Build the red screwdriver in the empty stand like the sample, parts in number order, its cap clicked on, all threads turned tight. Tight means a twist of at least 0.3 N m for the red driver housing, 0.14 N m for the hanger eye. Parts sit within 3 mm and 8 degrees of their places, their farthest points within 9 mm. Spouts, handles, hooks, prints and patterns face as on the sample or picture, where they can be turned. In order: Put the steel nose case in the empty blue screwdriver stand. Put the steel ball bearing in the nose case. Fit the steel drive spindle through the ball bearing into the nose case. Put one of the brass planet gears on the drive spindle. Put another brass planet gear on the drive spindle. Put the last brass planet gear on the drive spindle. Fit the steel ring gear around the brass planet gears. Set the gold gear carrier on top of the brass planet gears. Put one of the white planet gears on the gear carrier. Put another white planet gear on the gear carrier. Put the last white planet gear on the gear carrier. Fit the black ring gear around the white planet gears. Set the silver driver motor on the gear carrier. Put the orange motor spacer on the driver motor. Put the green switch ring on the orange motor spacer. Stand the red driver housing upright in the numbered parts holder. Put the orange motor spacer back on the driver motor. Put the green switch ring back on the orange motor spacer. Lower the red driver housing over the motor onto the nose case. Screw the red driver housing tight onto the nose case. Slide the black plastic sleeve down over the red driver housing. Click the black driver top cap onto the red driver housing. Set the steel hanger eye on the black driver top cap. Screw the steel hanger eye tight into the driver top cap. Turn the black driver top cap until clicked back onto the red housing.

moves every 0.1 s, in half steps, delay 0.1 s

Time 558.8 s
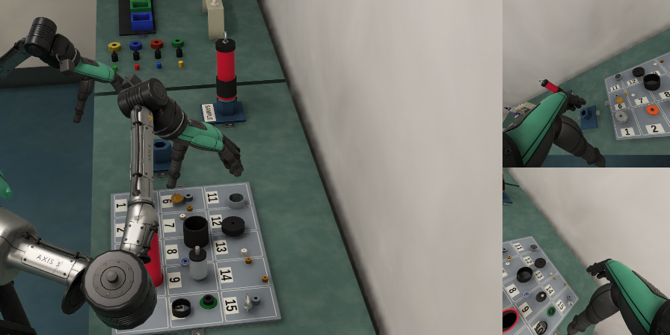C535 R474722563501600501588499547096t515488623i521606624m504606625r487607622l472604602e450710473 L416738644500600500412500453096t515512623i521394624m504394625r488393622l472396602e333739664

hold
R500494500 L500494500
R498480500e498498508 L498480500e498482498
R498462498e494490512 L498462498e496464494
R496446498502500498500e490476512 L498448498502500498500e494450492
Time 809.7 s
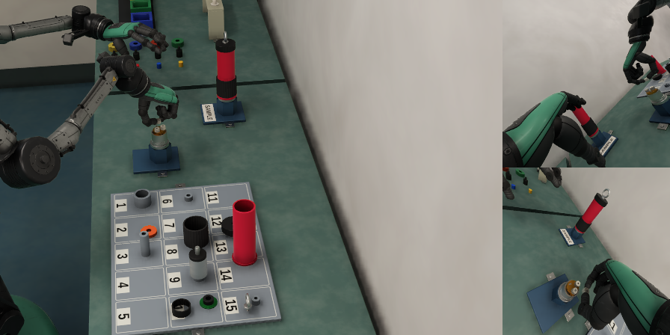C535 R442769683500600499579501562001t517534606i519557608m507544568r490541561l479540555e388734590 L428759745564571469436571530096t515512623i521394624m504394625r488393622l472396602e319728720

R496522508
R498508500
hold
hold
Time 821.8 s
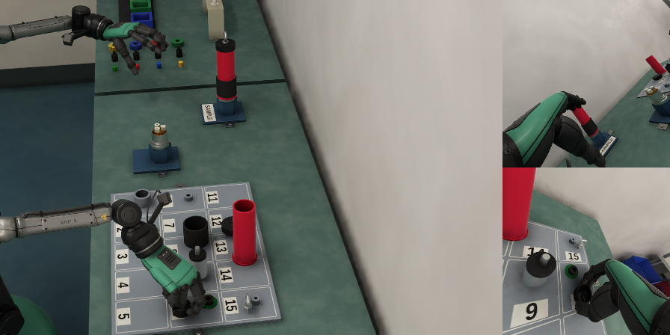C535 R463792551500600500588500452032t515522625i524568625m507570625r490540559l479540554e360730538 L428759745564571469436571530096t515512623i521394624m504394625r488393622l472396602e319728720

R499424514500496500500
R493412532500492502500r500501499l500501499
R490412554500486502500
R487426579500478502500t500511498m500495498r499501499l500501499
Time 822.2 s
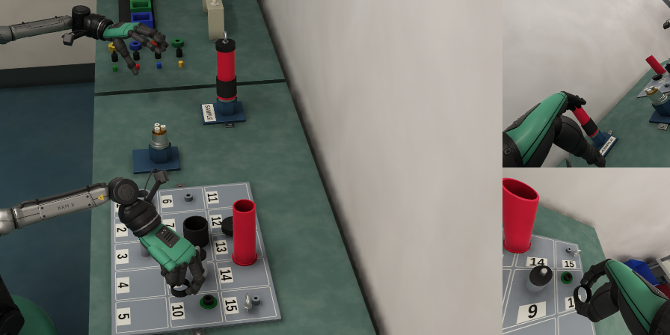C535 R463778554500600500589500454032t515522625i524568625m507570625r490541557l479540552e360727535 L428759745564571469436571530096t515512623i521394624m504394625r488393622l472396602e319728720

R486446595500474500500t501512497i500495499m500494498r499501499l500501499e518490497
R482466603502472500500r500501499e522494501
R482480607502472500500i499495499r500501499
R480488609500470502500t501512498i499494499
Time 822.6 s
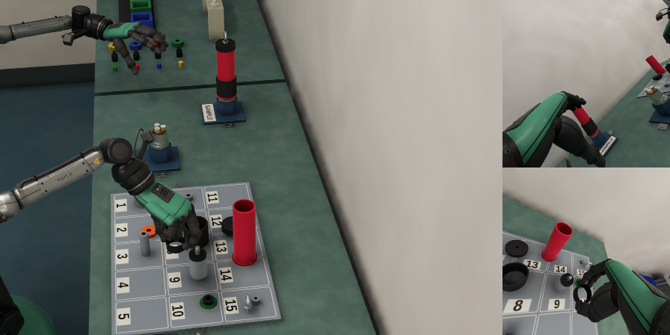C535 R460766572500600500595500470031t515523624i524568625m507570625r490542556l478542551e363725534 L428759745564570469436571530096t515512623i521394624m504394625r488393622l472396602e319728720

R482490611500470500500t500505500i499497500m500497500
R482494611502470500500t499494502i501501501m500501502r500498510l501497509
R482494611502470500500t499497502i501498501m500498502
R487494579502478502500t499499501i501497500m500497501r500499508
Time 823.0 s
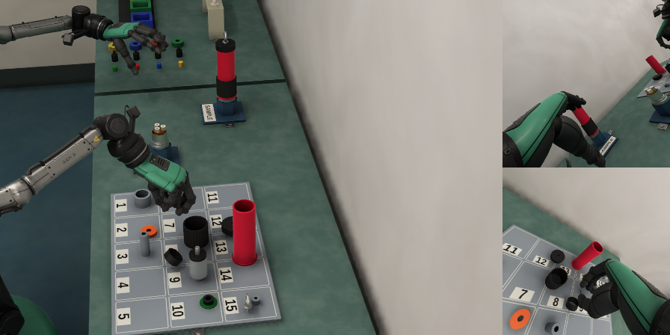C535 R456764595500600500600500490014t516534623i523562625m507564624r490541558l478540553e369727539 L428759745564571469436571530096t515512623i521394624m504394625r488393622l472396602e319728720

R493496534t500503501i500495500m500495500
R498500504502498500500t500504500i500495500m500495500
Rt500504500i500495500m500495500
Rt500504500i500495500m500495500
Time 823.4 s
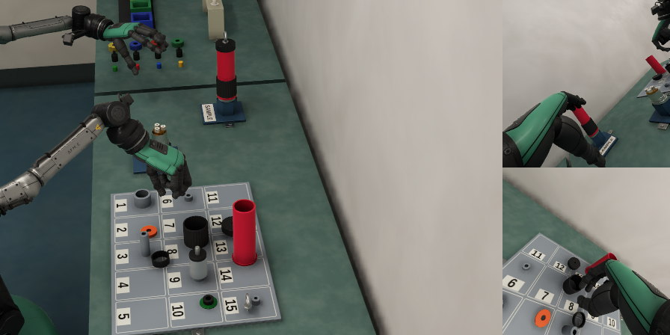C535 R454763605500600500600500500010t515533624i524558625m507559625r490540566l479539560e373729542 L428759745564571469436571530096t515512623i521394624m504394625r488393622l472396602e319728720

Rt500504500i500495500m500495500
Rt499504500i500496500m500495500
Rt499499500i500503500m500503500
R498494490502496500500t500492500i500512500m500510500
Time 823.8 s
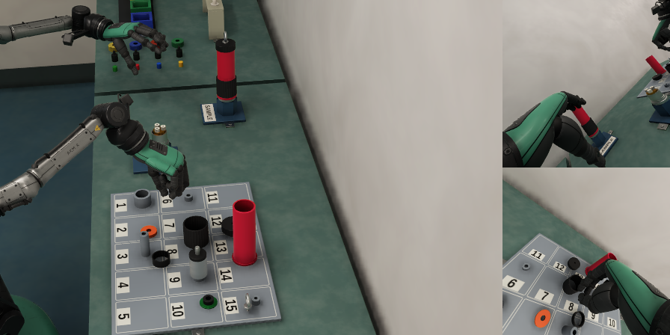C535 R454763605500600500600500500000t515538624i524552626m507553626r490540566l479539560e372729542 L428759745564570469436571530096t515512623i521394624m504394625r488393622l472396602e319728720

R495490478504492502500t500486500i500516500m500516500
R490504456508484502500t500483500i500518500m500517500
R488526438512476504500t500485500i499515500m500515500
R487550432514474503500
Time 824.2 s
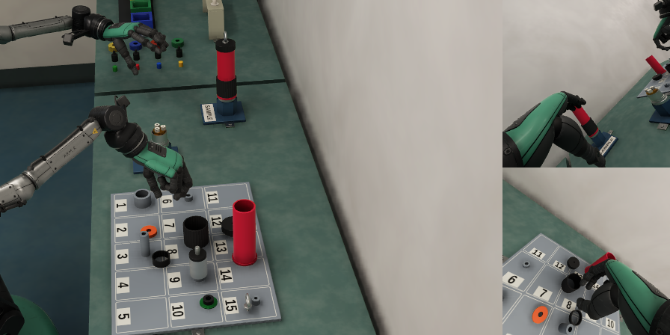C535 R454763601499600503600501506028t515526624i524568626m507569625r490540566l479539560e369726537 L428759745564570469436571530096t515512623i521394624m504394625r488393622l472396602e319728720

R490566438514478501500
R492578456512484500500
R495580472508490500500
R497566486
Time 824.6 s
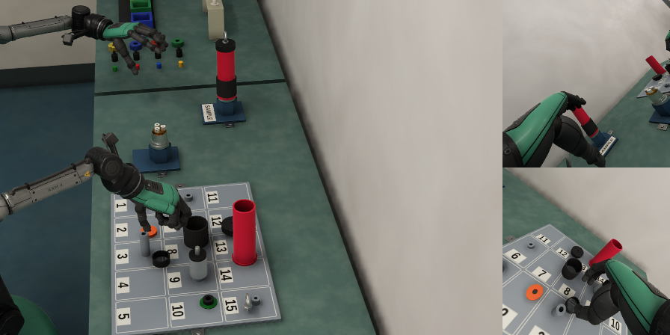C535 R451775589497599512598500522046t515516624i523577626m507578625r490540566l479539560e359721529 L428759745564570469436571530096t515512623i521394624m504394625r488393622l472396602e319728720

R498546494500498500500
R500524500
hold
hold
